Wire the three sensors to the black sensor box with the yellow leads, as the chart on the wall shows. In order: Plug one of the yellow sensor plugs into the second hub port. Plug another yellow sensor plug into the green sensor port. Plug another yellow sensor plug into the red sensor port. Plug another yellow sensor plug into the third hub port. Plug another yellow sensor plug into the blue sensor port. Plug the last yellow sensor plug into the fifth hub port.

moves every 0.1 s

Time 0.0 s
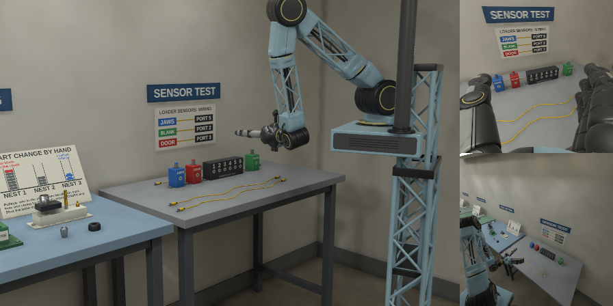C510 R532570751456507590590509543152t500408676i530590678m500590678r470590678e550452671

hold
B504500506
B514500520
B526501538
B536502551
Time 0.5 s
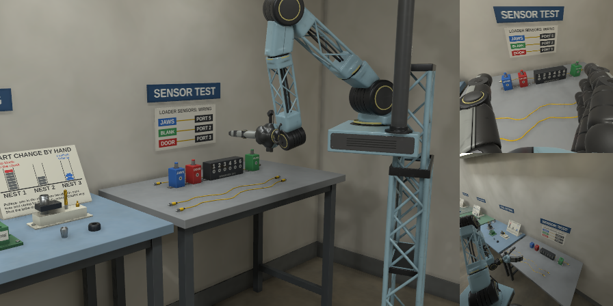C510 R522570745450507586586509550152t500408676i530590678m500590678r470590678e547452668

R499500499 B539502555
B536502550
B526501537
B513500519
hold
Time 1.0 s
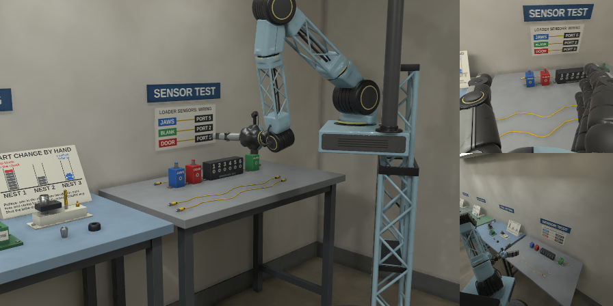C510 R505570732439507579579508560152t500408676i530590678m500590678r470590678e539451658

R502499502
R500500501
hold
hold
hold
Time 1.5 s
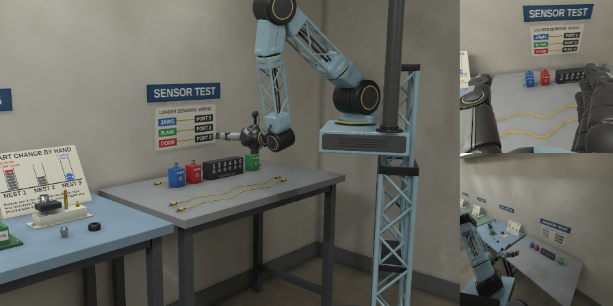C510 R505570733439507579579509560152t500408676i530590678m500590678r470590678e539452658

Ri500502499r500502499
Ri500510495r500510495
Ri500520490r500520490
Ri500522487r500522487
Ri500523484r500523484
Ri500515489r500515489
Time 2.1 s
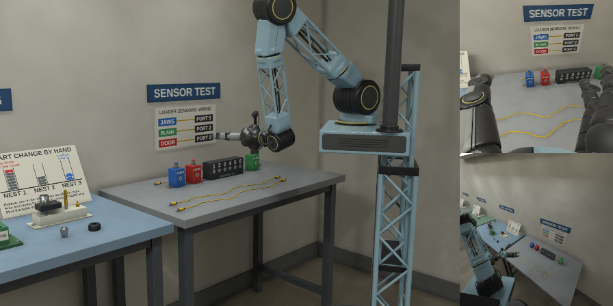C510 R505570733439507579579509560152t500407676i530615664m500590678r470615664e539452658

hold
Ri500504497r500504497
hold
R498502500499500500500t500503500m500497500
R493505499498500499500t500507500m500494500
R488508498495500498500t500509500m500491500
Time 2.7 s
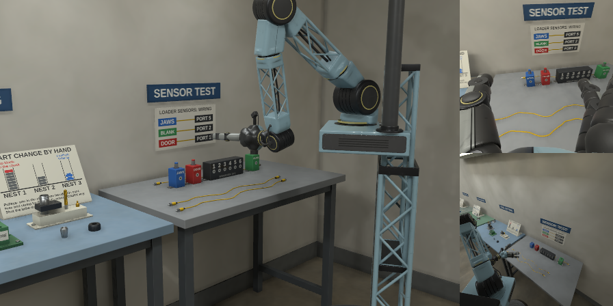C510 R504571732439508579579509560152t500411676i530625657m500586679r470625657e539451659

R488508497489499496500t500510500m500490500
R488507498483498494500t500510499m500490499
R488506498478498492500t500508499m500490499
R486507498475498492500t500507500m500490500
R485507498474497492500t500506500m500490500
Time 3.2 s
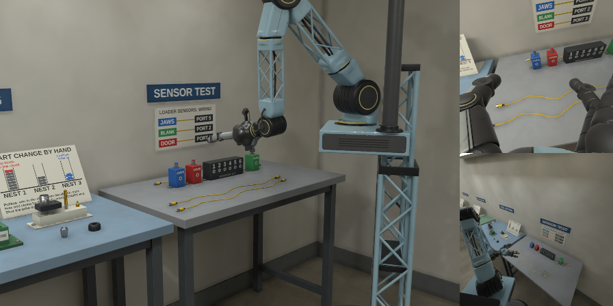C510 R497576731440536572580519557122t500425676i530625657m500570678r470625657e548436674

R485508498473497493500t500507500m500489500
R484509498473498494500t500508500m500489500
R483509498473498496500t500508499m500489500
R482510498472499498500t500508499m500489500
R483511498473500499500t500508500m500489499e510490538
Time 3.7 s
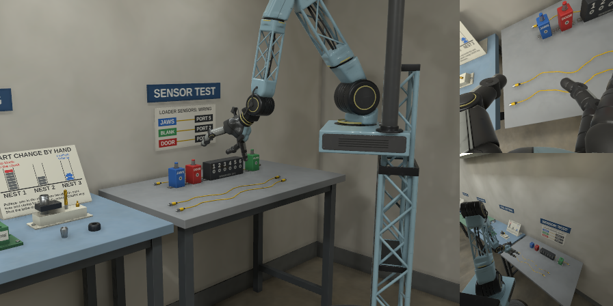C510 R490581729442565549580535549097t500434676i530625657m500555678r470625657e558423696

R483512498476501499500t500509500m500489493
R483512498479501500500t500509500m500489488e498500533
R480515497478504501500t500510500m500490485e491505532
R475518497476507502500t500509499m500491489e483511533
R469523494477511503500t500510494m500491494e475518535
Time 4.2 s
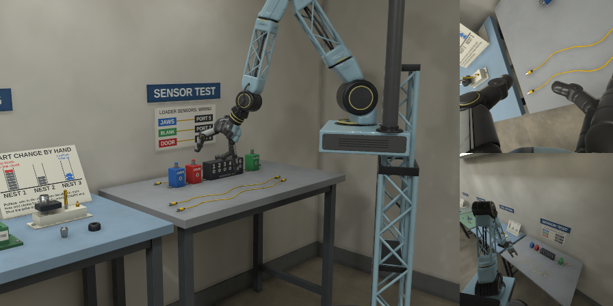C510 R479589727443580521582553523063t500448676i530625657m500534662r470625657e555424711

R466527493479514503500t500511489m500490498e470524536
R463528492481517502500t500511486m500495500e468528533
R462528491483518500500t500510487m500495500
R463528491486518497500t500509492m500497500
R467527492488517493500t500507497
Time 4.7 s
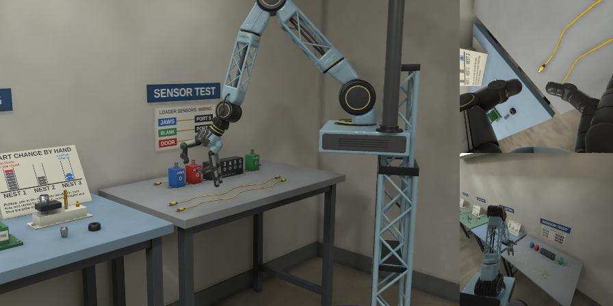C510 R461603723447584512582555482036t500466658i530625657m500525660r470625657e540437721

R472523493491515491500t500506500
R480517494494510491500t500505501
R486512495496507492500t500503500
R490510497496506492500t500505499i500498501m500495498r500498501
R490510498496505492500t500501500i500500499m500499500r500500499
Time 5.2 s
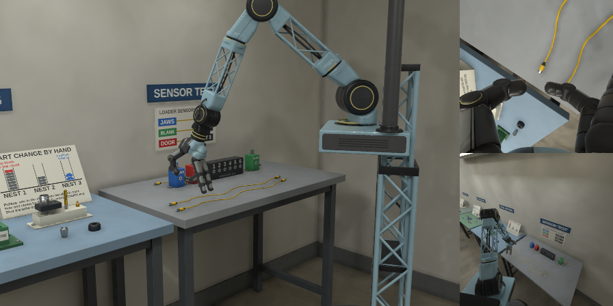C510 R452611721461591510583540462028t500472658i530625657m500524660r470625657e531446702

R489512498496505491500t500501499i500500499m500497499r500500499
R489514498496506489500t500501500i500502499m500502501r500502499e484532443
R489516497496506487500e482539447
R489518497496506485500
R491520500495506484500
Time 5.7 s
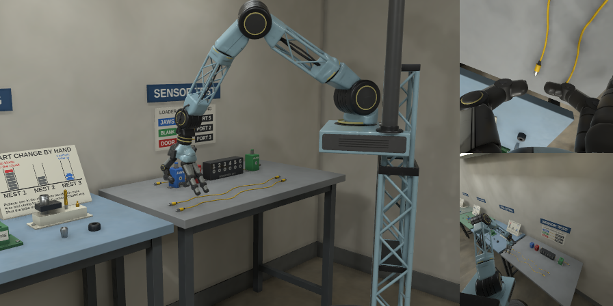C510 R446619719483598505585517450025t500474658i530625657m500523660r470625657e523462679

R493520501495505485500
R496518500496504489500
R499514500498502493500
R500507500499501497500
R500502501
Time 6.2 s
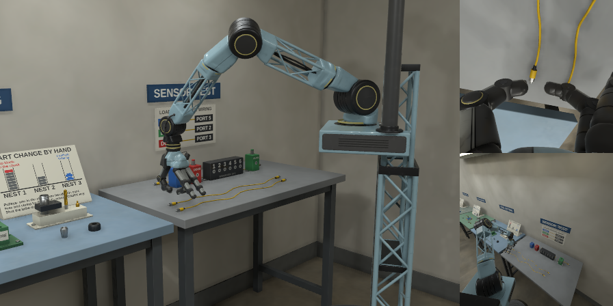C510 R445627719501600500583500444025t500474658i530624658m500523660r470624658e515476677

hold
hold
R499506501
R499513503
R499517504
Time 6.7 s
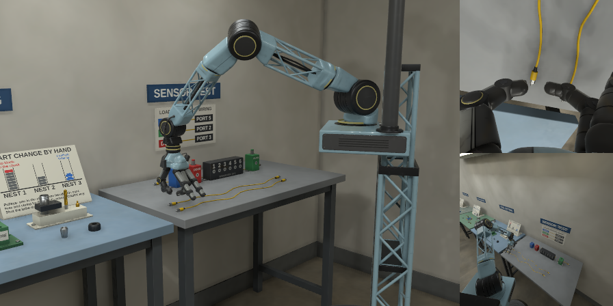C510 R444630719500600500583500444025t500474658i530624658m500523660r470624658e514477677

R498515504500501501500
R499509502
hold
hold
hold
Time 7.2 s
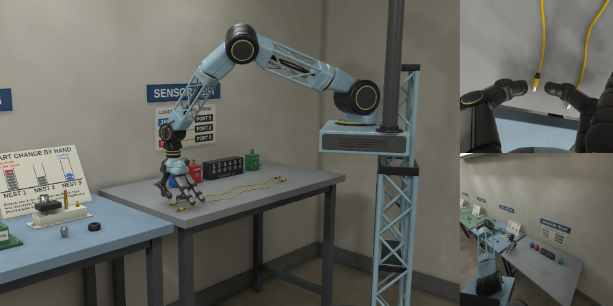C510 R444634720500600500582500443025t500474658i530624658m500523660r470624658e512480678

R500500500
R500502500
R500505500500499500500
R499506500
R499506500
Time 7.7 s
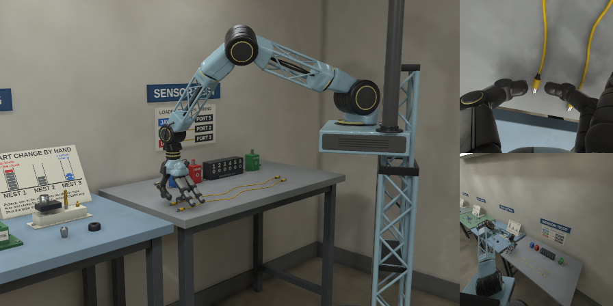C510 R444636720500600500583500444025t500474658i530624658m500523660r470624658e512481679

R500506500
R501506500
R501506500
R500506500
R500506500
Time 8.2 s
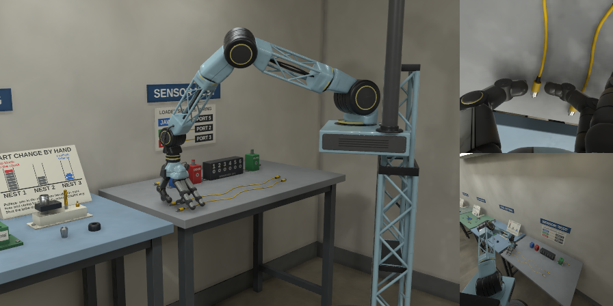C510 R444639720500600500583500444025t500474658i530624658m500523660r470624658e511484679

R500506501
R500506500
R500506500
R500500500
Rt500499501m500501501
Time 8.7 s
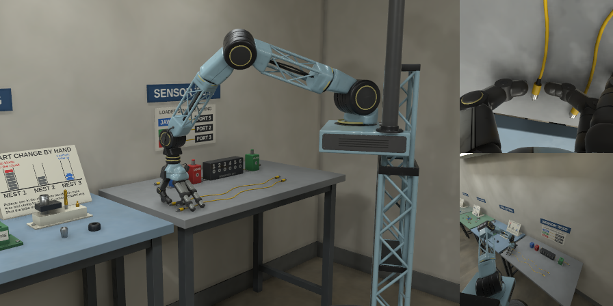C510 R444640720500600500583500444025t500475657i530624658m500523659r470624658e510485679

Rm500501501
Rt500500501
hold
Rm500501501
Rt500502500m500499500
Rt500505500m500495500
hold
Rt500504500m500495500
Rt500503500m500495500
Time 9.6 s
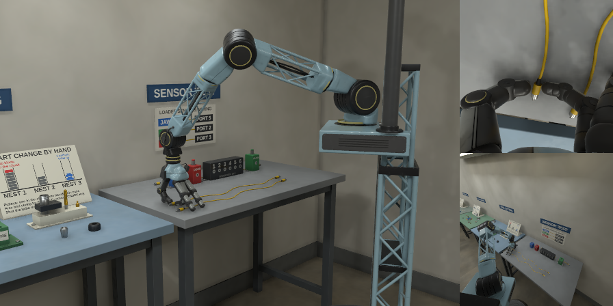C510 R444640720500600500583500444016t500479658i530624658m500519660r470624658e510485679

Rt500503500m500496500
Rt500503500m500496500
Rt500503500m500496500
Rt500499500m500499500
Rt500506496i500498501m500489493r500498501
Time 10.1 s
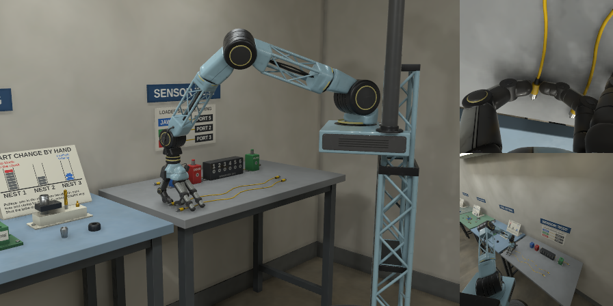C510 R444640720500600500583500444010t500481658i530624658m500514660r470624658e510485679

Rt500513492i500495504m500479486r500495504
R500500500t500517489i500492506m500474482r500492506
R500499501500500500500i500492507m500476484r500492506
R499499501t500517490i500492506m500475484r500493505
R499497501r500494504
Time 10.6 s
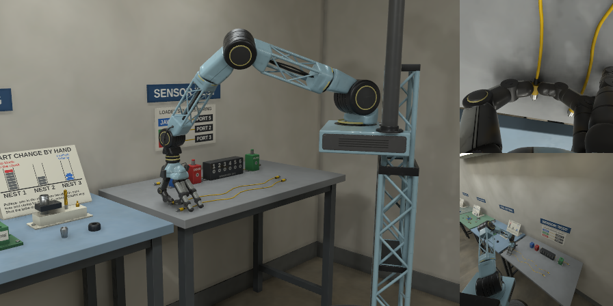C510 R444639720501600499583498444005t500484656i530614666m500512658r470612667e510485679

R499494501i500494504
R499490501i500493504m500474483r500497502
R499486501i500494504
R500481500i500494504
R500478500i500494503
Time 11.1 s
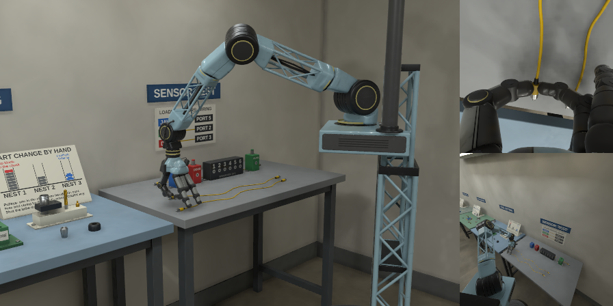C510 R444632720500600500583500444005t500484656i530604672m500512658r470604673e512480678

R500477500i500498501
R500485500i500499500
Ri500497501
hold
Ri500496502
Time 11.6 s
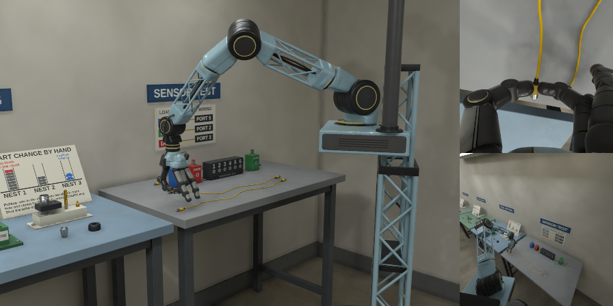C510 R444628720500600500583500444005t500484656i530599675m500512658r470604673e515476677

R501498501i500496502
R502491503500501501500
R503484505500502503500
R508479511499504508500
R512479517499506513500
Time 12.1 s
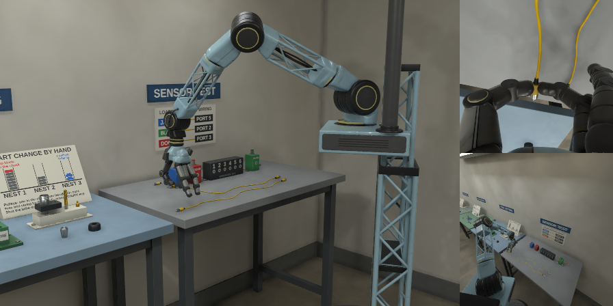C510 R446621723492600500580506441005t500484656i530595676m500512658r470604673e517470679

R516480524499508516500
R518483525499509516500
R516487522499508513500
R511492515500506509500e512478534
R506496508500504505500
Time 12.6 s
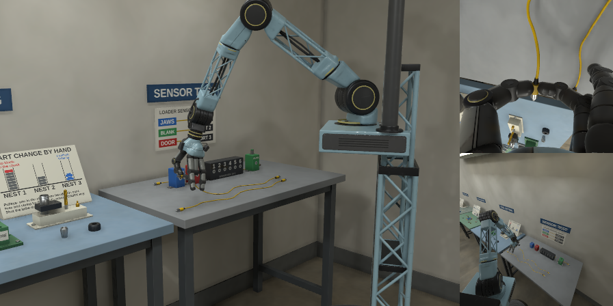C510 R452615733470595501569522431005t500484656i530595676m500512658r470604673e526451699

R504498504500503503500
R503497506500502503500e505492520
R504497508499502504500e506492525
R505498507499502504500e507492528
R505497506500503503500e508492527
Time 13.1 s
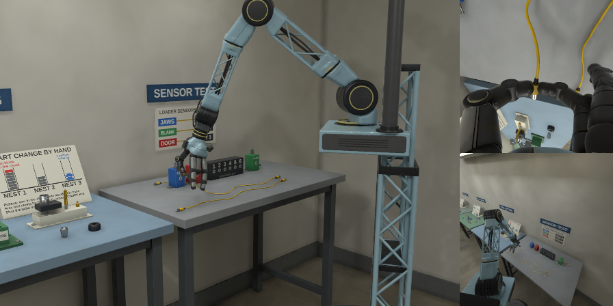C510 R454613736464593502564526428005t500484656i530595676m500512658r470604673e529447710

R506497505500503503500e506494518
R505498505499503503500e504496507
R505498506499502504500e502498501
R505498508500503504500e502498496
R509496514500506506500e499500480
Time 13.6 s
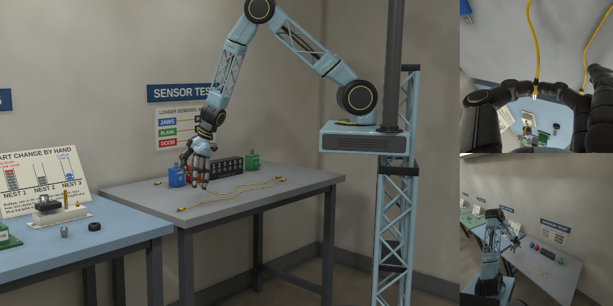C510 R457612740459591504558529424005t500484656i530595676m500512658r470604673e531445714

R513496519500509508500e497503466
R514494522500510509500e495505463
R517494527499513510500e495507470
R522494535498517511500e495508479
R527496541498520510500e495508491
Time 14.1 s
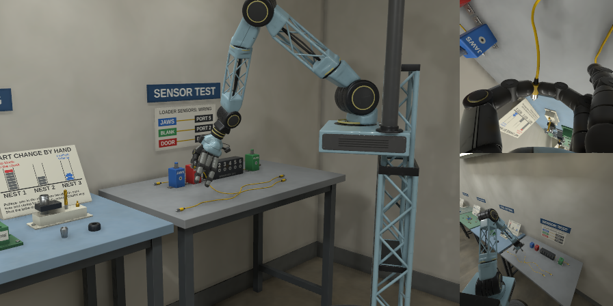C510 R464609752447584511537535414005t500484656i530595676m500512658r470604673e529447701

R528496543496521509500e495505503
R528498544495522507500e496503515
R528501544493522505500e498501524
R528503544492522503500e501499532
R528504544491521502500
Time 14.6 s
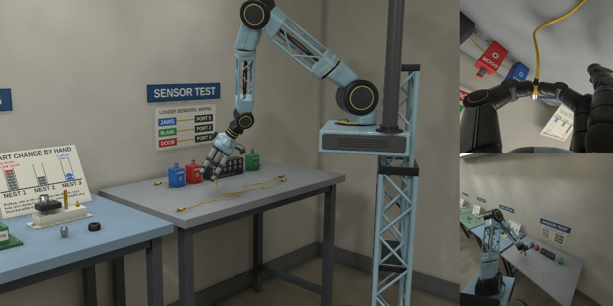C510 R480609776446580525494526404005t500484656i530595676m500512658r470604673e528448710

R527506543489521502500e504498542
R525508542486519500500e503502541
R523510540484517499500e504503543
R521511537482514498500e509502549
R520511534482512498500e513502554
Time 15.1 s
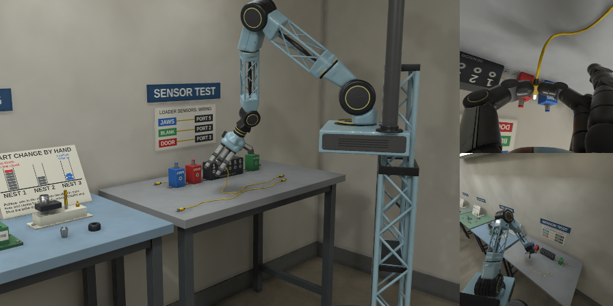C510 R492614796453586519465501406005t500484656i530595676m500512658r470604673e530449732

R517510530482509497500e514504552
R514510527482508497500e511508546
R512511526481507498500e504516540
R512513528479506498500e501522541
R512514529478505497500e501528545
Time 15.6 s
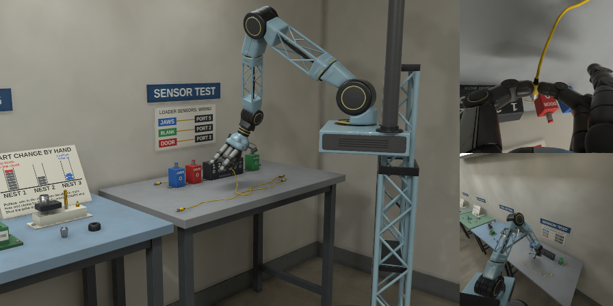C510 R499620810458591495452473417005t500484656i530595676m500512658r470604673e534455754

R510517531476505497500e501536549
R508518531476504498500e500543550
R504518528478503498500
R499515524481502499500
R495512518487501499500
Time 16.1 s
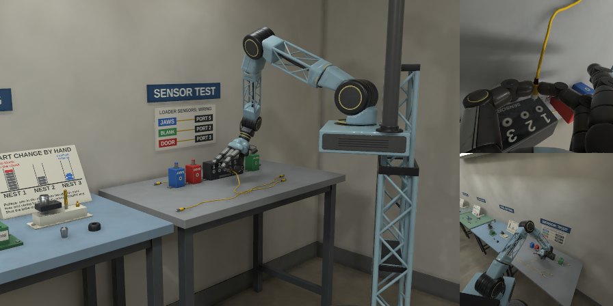C510 R501628823460585465445447435004t500484656i530595676m500512658r470604673e534474777

R494509513492501500500
R496505506
hold
R499499500500500501500
hold
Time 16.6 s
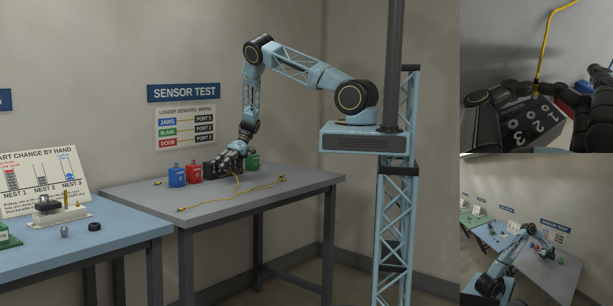C510 R500630826460583461445444438004t500484656i530595676m500512658r470604673e534481781

hold
R495500505
R490500511
R487500514
R488500513500501500500
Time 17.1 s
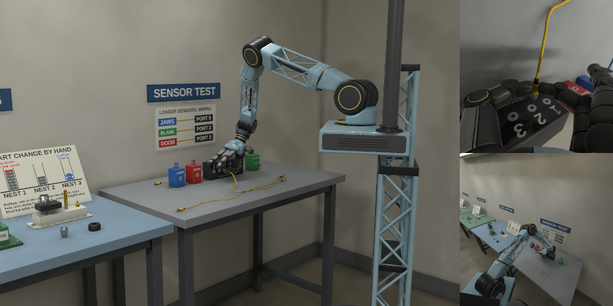C510 R496630830460583461445444438004t500484656i530595676m500512658r470604673e533483782

R493500508
hold
hold
R500499500
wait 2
R499500501
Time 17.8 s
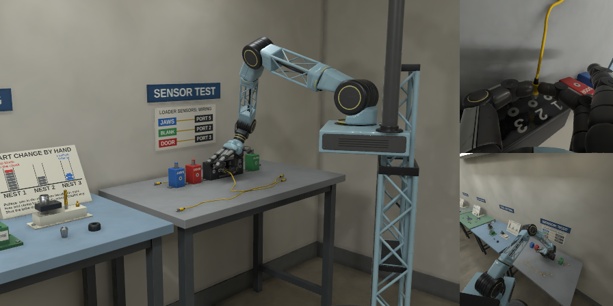C510 R495630831460583461445444438004t500484656i530595676m500512658r470604673e533485783

R498499503
R497499504500499500500
R496499505
R496500504
R496500504
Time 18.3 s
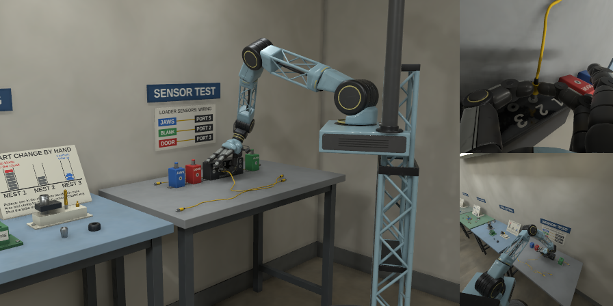C510 R493630833460583461445444438004t500484657i530595676m500512659r470604673e533486783

R496500505
R495500506
R494500506
R493499507
R492499508
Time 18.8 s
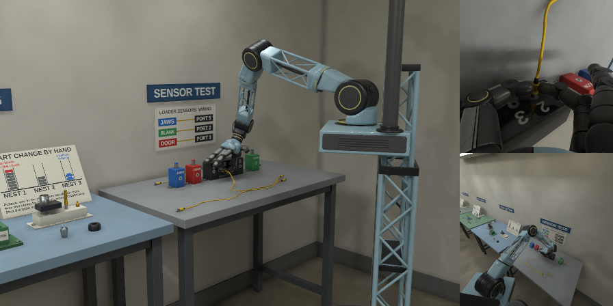C510 R492630835460583461445444438004t500484657i530595676m500512659r470604673e533488784

R492500508
R492499509
R491498509
R499500500500500500500
hold
